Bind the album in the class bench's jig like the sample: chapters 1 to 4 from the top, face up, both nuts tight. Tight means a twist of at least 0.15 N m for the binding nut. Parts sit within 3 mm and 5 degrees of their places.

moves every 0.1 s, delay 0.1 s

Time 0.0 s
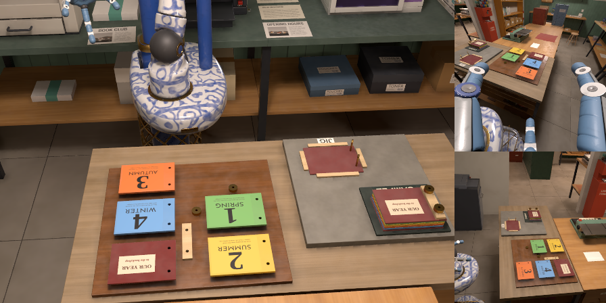C541 R401666580538536415412541478142t500418647i571541647m429541647e455632653

hold
R500497500
R500490500e500491500
R500483500e500482500
R500477500e500478500
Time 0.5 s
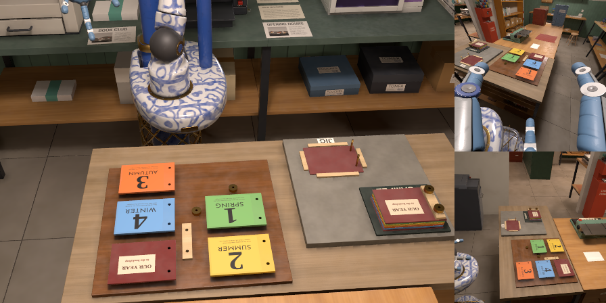C541 R401663580538536415412541478142t500418647i571541647m429541647e456630653

R500474500e500479500
R500476500e500479500
R500480499e500479500
R500485499e499479500
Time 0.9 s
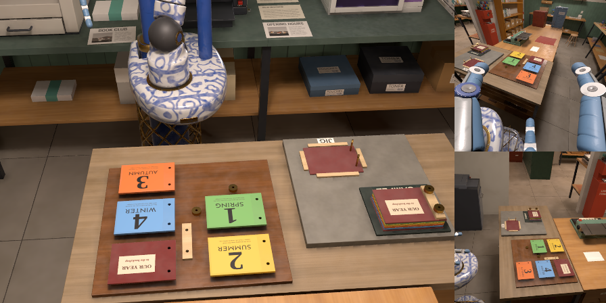C541 R401652580538536415412541478142t500418647i571541647m429541647e456621653

R500492500e499485500
hold
hold
hold
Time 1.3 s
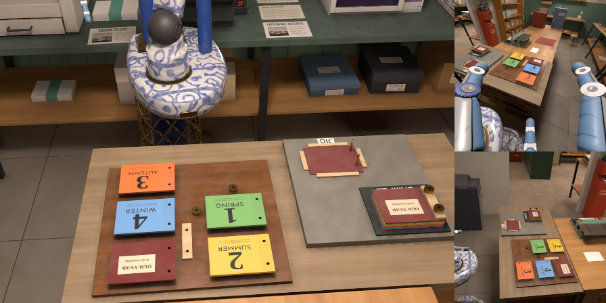C541 R401649580538536415412541478142t500418647i571541647m429541647e455615653

hold
hold
B504501499
B513503497
B524506494
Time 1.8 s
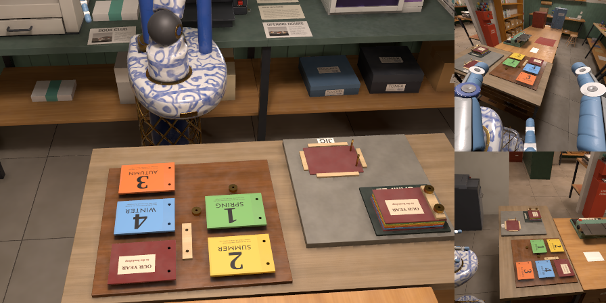C541 R401649579538536415412541478142t500418647i571541647m429541647e456615652

B533508492
B539509490
B543510489
B544511489
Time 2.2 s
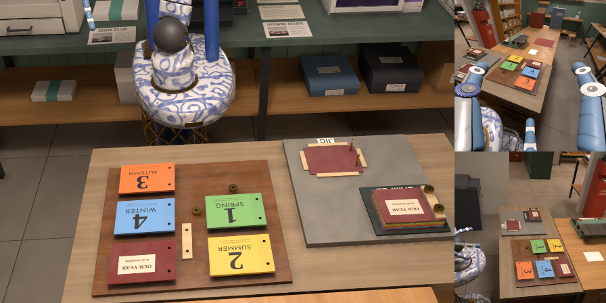C541 R407649566536536414411541480142t500418647i571541647m429541647e462615640

B542510490
B536509491
B529507493
B519505495
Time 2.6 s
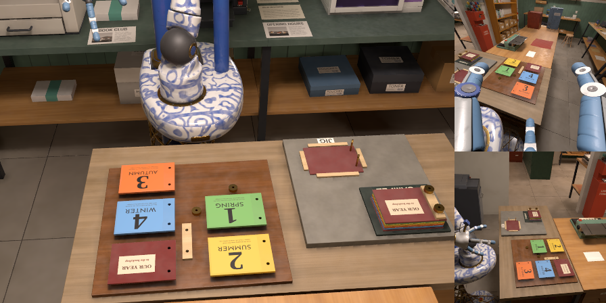C541 R413649551533536413410541483142t500418647i571541647m429541647e471615622

B509502498
hold
hold
hold
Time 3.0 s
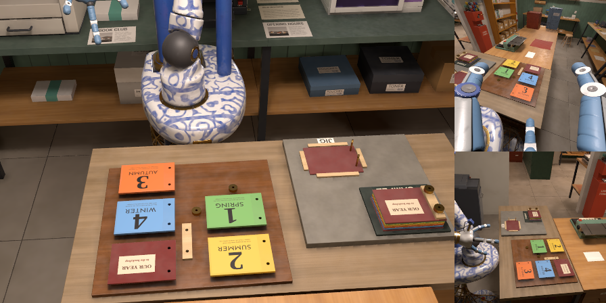C541 R414649548533536413410541483142t500418647i571541647m429541647e473615617

hold
Re501498494
Re502492480
Re502489469
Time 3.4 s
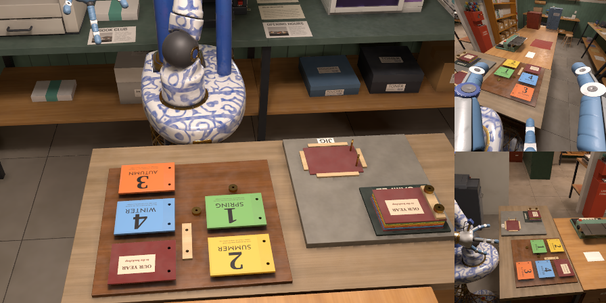C541 R414649548533536413410541483142t500418647i571541647m429541647e473615616

Re501489467
Re499491470
R500500500e498493472
Re498495475
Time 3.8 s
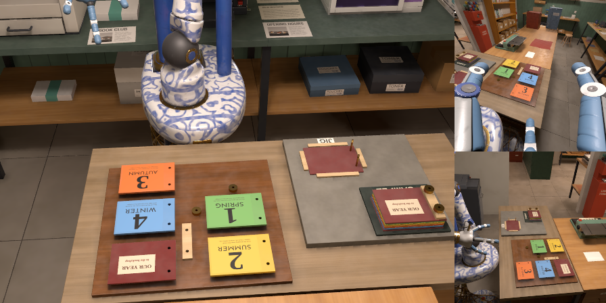C541 R414649548533536413410541484142t500418647i571541647m429541647e474610603

Re497496478
R500499500e497497481
Re497497483
Re497498484
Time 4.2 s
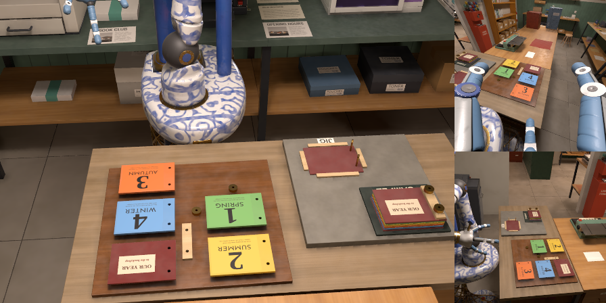C541 R414649548533536413410541483142t500418647i571541647m429541647e473609594

Re497499485
Re497499487
R502503496502499504500
R504508490506497510500
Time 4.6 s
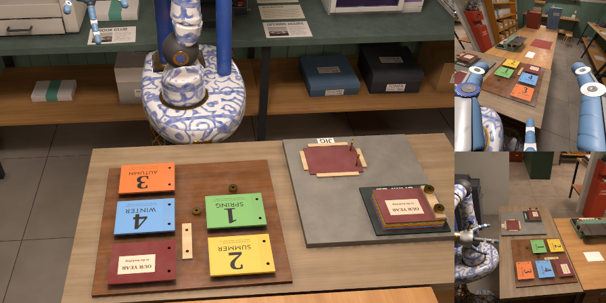C541 R414649548533537413410540483142t500418647i571541647m429541647e471608587

R507512484510493516500
R508515481513491521500
R508515480515489523500
R508514481515487524500
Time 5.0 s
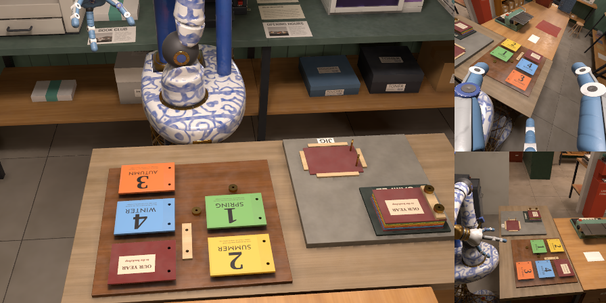C541 R417655542530555422405522479142t500418647i571541647m429541647e478609587

R507514481515485523500
R506513482514484521500e512503499
R506513482514482520500
R507513482513480519500
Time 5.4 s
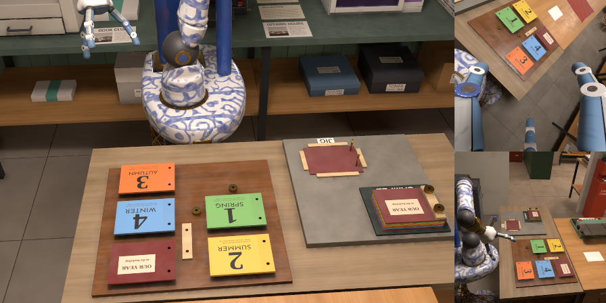C541 R420663533521581446411493456142t500418647i571541647m429541647e485610588

R507513483513479517500
R506513483513478516500
R506514483511477515500
R507514483509475514500
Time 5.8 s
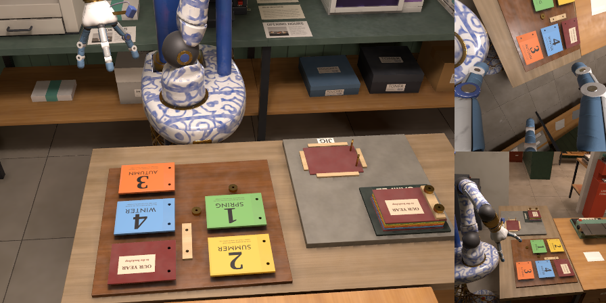C541 R423669526512594469434484427142t500418647i571541647m429541647e485610589

R508513483508474514500
R507514483507474513500e495499497
R507514483506473511500e494499496
R507514483504472510500e493498498
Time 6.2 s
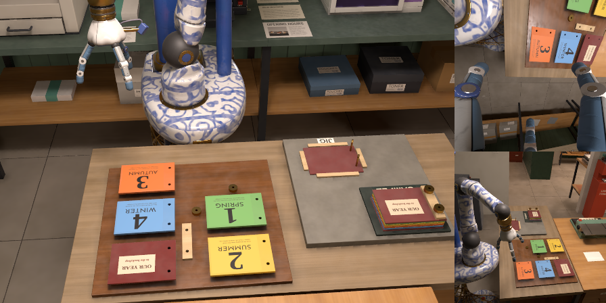C541 R426676519502598483472484405142t500418647i571541647m429541647e483610588

R507514484502471509500
R507515485501471509500
R506515485500471508500
R506514484499471508500
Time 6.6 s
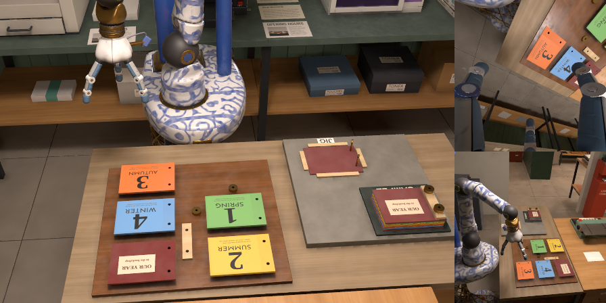C541 R429682512495599485518486403142t500418647i571541647m429541647e479609588

R507514484498471508500
R507514485497471507500
R506514485497470507500
R506514485496471507500
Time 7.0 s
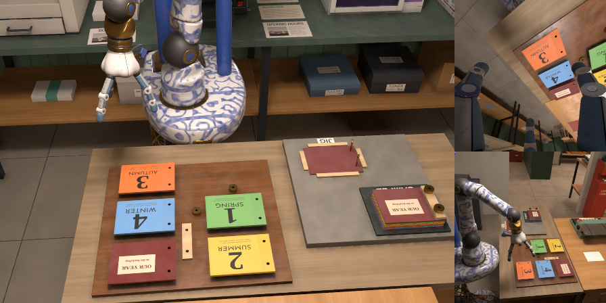C541 R432689505492597479560488421142t500418647i571541647m429541647e476608588

R507515485496471508500
R507514485495471508500
R506514484496471508500
R506515484497471508500
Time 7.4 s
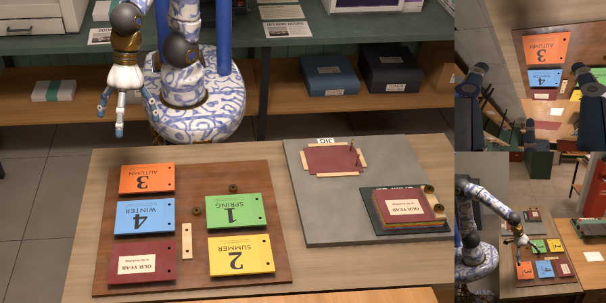C541 R435695498492595469589493456142t500418647i571541647m429541647e472608587

R506513483497471509500
R507510483498471509500
R507509483500471509500
R507510482501471509500
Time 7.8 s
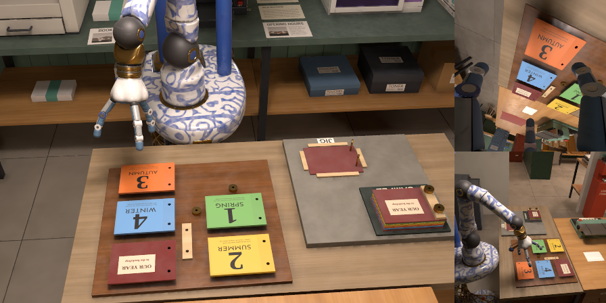C541 R438701490495593463600505499142t500418647i571541647m429541647e467607584

R507512481502471509500
R508514481504471509500
R508516480507471508500
R508518478509472507500e474507466
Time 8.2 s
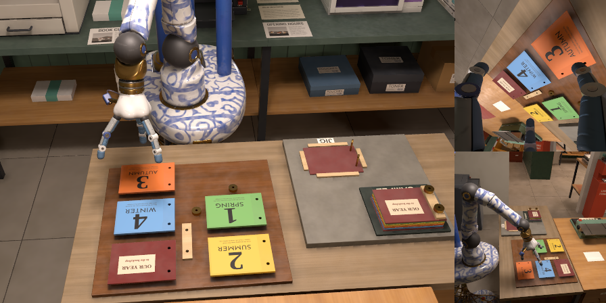C541 R442706482498594467589517543142t500418647i571541647m429541647e460608574

R508521477511473506500e470512461
R508523477512474505500
R509527475514474504500
R510530474516476503500
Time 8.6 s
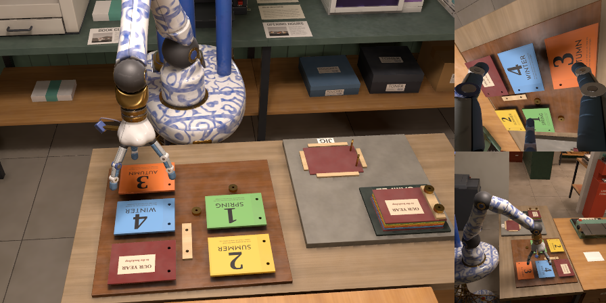C541 R446716473501599484562512578142t500418647i571541647m429541647e449613557

R509527476513482502500
R507520481507490501500
R505512488502497500500
hold
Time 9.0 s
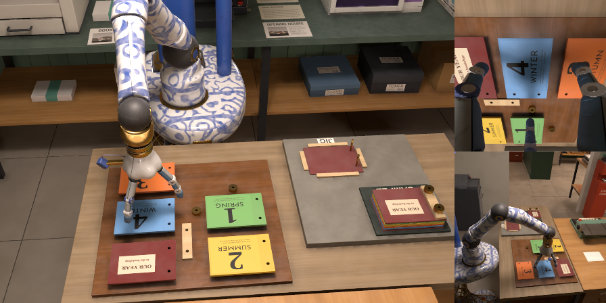C541 R449727464500600501542499591142t500418647i571541647m429541647e442625536

hold
hold
hold
hold
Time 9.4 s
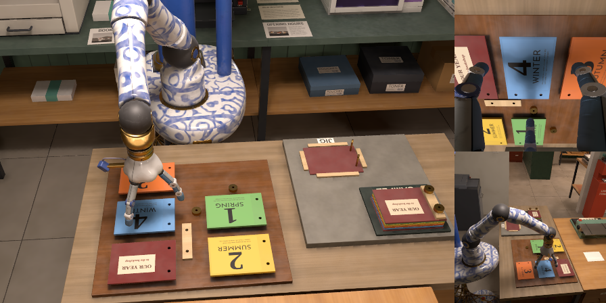C541 R450727463500600500542500591142t500418647i571541647m429541647e442626535

R501506499
R501513497
R501520497
R501523498
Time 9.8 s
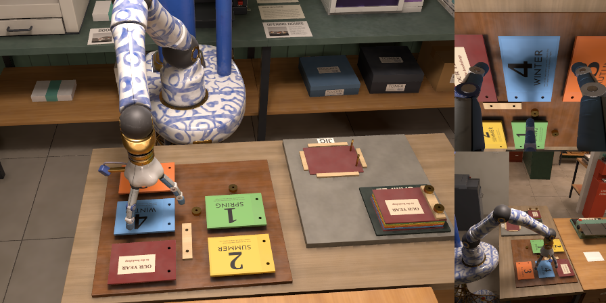C541 R450731462500600500542500591142t500418647i571541647m429541647e442628533

R500520499
R500515500
R500510500
R500508500
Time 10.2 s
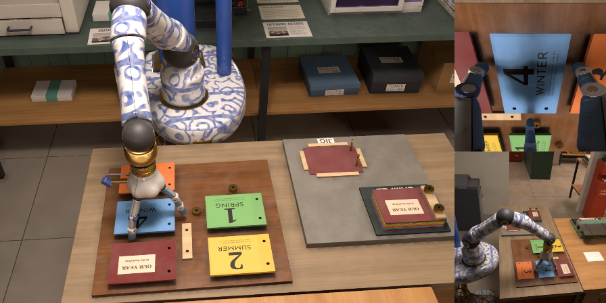C541 R450740462500600500542500591142t500418647i571541647m429541647e441631529

hold
R500501500
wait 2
Rt500500499i497498500m501499499
Rt500503500i493496502
Rt500505501i492496502m502499500
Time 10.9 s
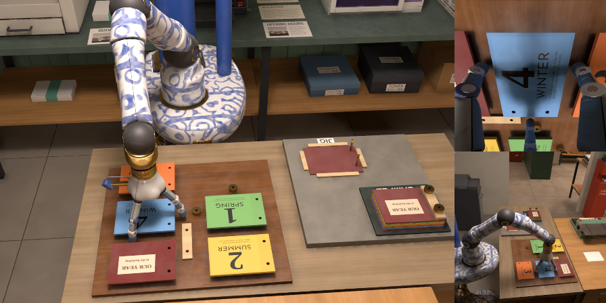C541 R450741462500600500542500591142t500418646i570540647m430541647e441632528

Rt500506502i492495502m504498501
Rt500506502i493496501m505497501
Rt500505500i494496500
Rt500504500i494497500m504498500
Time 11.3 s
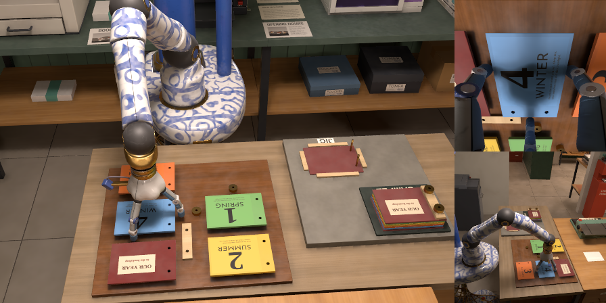C541 R450741462500600500542500591134t500424648i562536649m433539647e441632528

Ri494496500m504498500
Rt500505500i492494500m504498499
Rt500506500i492493500m504498499
Rt500509501m505497500
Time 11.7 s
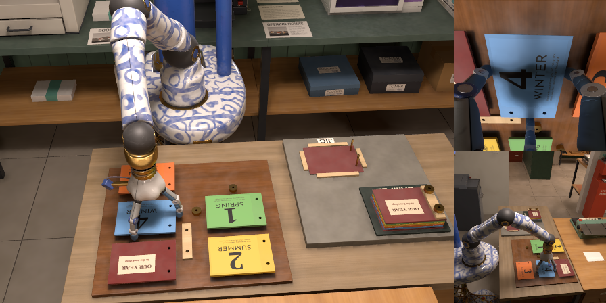C541 R450741462500600500542500591125t500426647i557534648m438536646e441632528

Rt500514502i493493501m508496500
R500499500t500518503m510495501
R500495500
R501488501
R505478503t500509501m502495502
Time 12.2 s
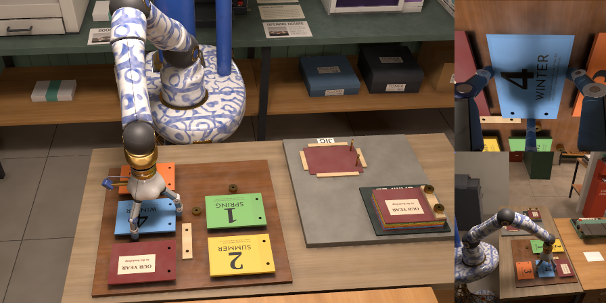C541 R450740462500600500542500591123t500430648i558536647m440537645e441632529

R513471507t500510501m503492503
R527477515m505488504
R540487523m508486503
R547494526t500511501i493491502m511487502
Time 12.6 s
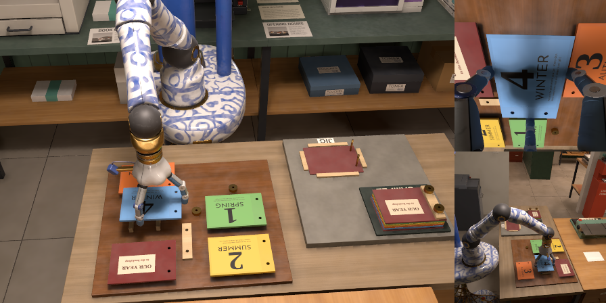C541 R454731464500600500542500591124t500430648i558536647m439536647e444626535

R548498526i493492501m510491501
R548500526
R548500527
R547499526
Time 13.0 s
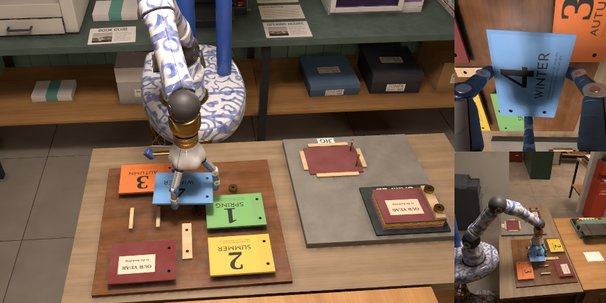C541 R477729477500600500542500591122t500429647i559535647m440530648e453620540

R547499526
R548500526
R547500526
R548500526
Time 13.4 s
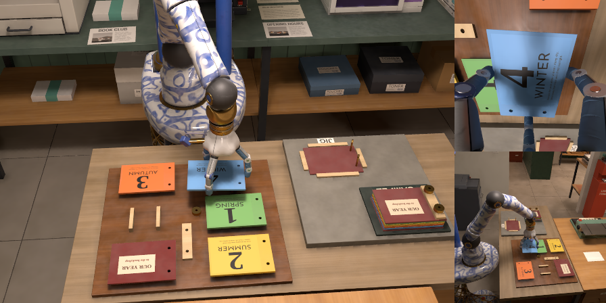C541 R495729488499600500542500591122t500430647i559536647m440530648e462617544

R548500526
R547499526500500499500
R547499526
R547499526
